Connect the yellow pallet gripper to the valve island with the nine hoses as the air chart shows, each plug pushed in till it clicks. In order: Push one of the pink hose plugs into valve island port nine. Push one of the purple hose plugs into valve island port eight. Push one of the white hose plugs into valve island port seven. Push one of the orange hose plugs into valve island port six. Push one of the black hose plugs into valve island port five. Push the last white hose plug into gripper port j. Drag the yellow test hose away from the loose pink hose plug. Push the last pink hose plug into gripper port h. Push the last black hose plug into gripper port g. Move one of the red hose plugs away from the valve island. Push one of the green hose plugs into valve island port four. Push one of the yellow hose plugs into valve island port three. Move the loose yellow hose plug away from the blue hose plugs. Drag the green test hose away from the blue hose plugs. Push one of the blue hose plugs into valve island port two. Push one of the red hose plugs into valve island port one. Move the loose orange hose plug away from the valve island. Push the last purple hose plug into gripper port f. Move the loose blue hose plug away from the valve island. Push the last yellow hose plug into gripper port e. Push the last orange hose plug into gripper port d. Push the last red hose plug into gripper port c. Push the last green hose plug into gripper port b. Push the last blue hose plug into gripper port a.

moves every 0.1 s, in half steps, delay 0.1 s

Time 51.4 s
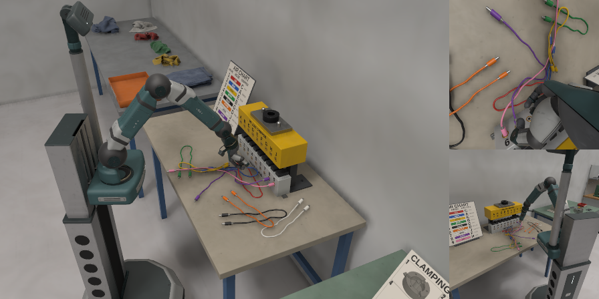C534 R523771621573561469468570564015t517526606i517568607m506543574e436657599

R483466466519546503500
R479458457525562504500
R484454450531576505500
R490456447535586507500
R504466449537590506500
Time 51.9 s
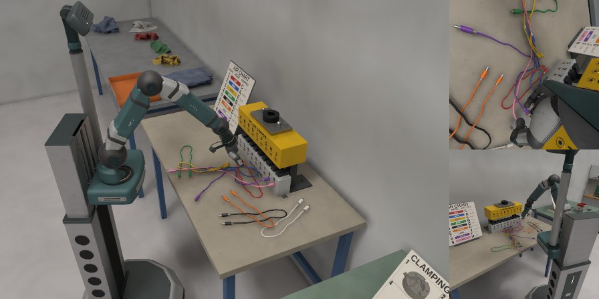C534 R518762609548573451508552585015t517526606i517568607m506543574e428650592

R519478451539590504500
R529488453539590504500
R533496454541590502500
R540502457543590501500
R546510460542590499500
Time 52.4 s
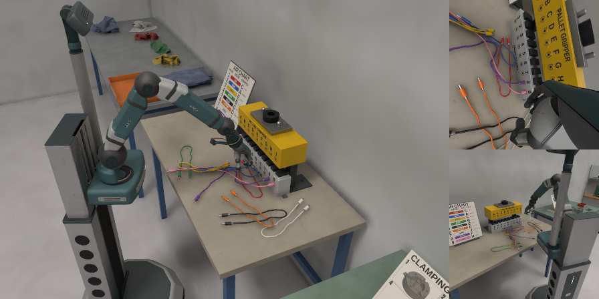C534 R522758598505592460573524564015t517526606i517568607m506543574e431651587

R559522464544588499500
R570532467544586497500
R576542470546586497500
R583548473548586495500
R590558478548584495500
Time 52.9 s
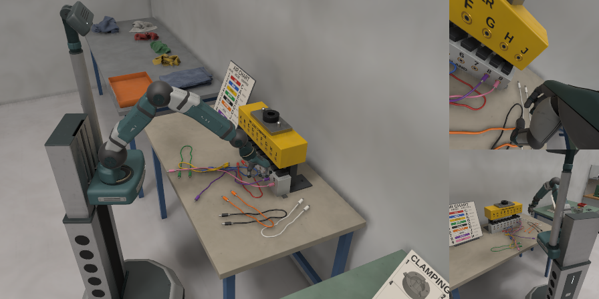C534 R539766591490599505599510496015t517526606i517568607m506543574e445662583

R599568483548580495500
R604576492543570493500
R605580498540562494500
R596576503535552492500
R585570503529544493500
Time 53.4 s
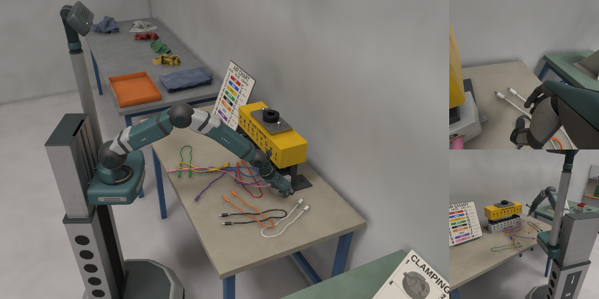C534 R566784590510589544578521441015t517526606i517568607m506543574e463688581

R567554502523534494500
R547538501517524495500
R523518503510512496500
R506506501
hold
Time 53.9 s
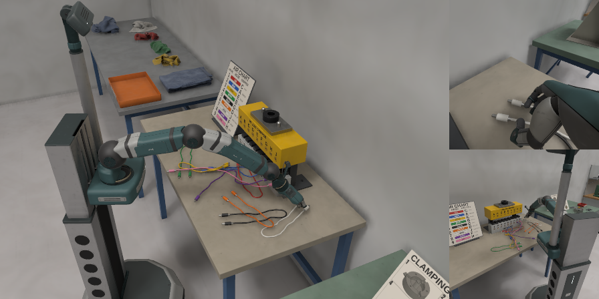C534 R579794591523581554564529429015t517526606i517568607m506543574e468703582

R500500498500500500500
hold
R500500500
R503502504500500498500
R511514519501498492500
R519526533500494486500
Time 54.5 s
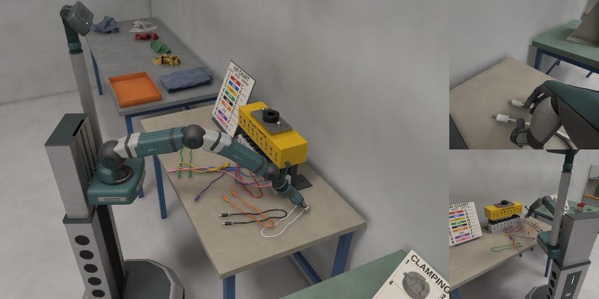C534 R580795592524580554564528429015t517526606i517568607m506543574e469704582

R525538545499492482500
R525544543501494480500
R516544528502496486500
R508538513
R503522504
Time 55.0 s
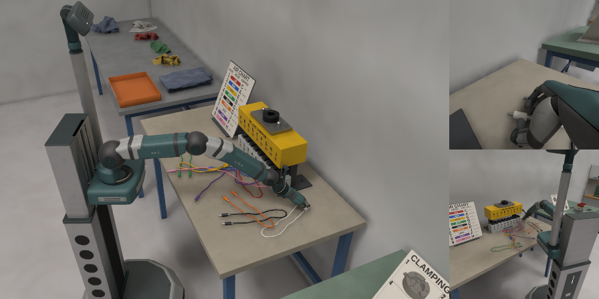C534 R585805601532577555571519432015t517526606i517568607m506543574e471716586

R500508502
R498506502500500500500
hold
Ri499501501
Ri499502501
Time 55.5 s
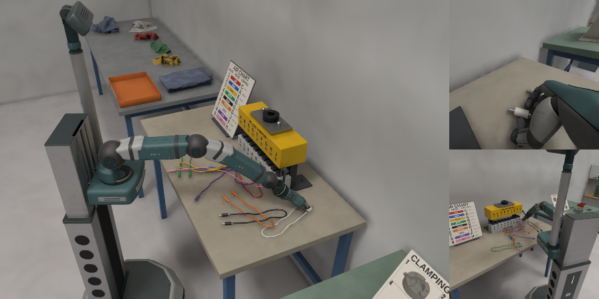C534 R586806601533576555571518432014t517526606i518567607m506543574e471717586

Rt500505500i500496501
hold
R498506502i500496501
R498506502t500502500i500495500
Rt500502500i500495500
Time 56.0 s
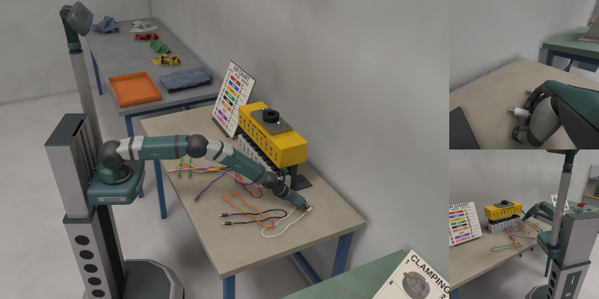C534 R586806601533576555571518432008t518530606i518563608m506543574e471717586

Rt500502500i501495500
Rt500503500i501495500
Rt500503500i500500499
Rt501503498i501496498
Rt501512493i502488493m500500497
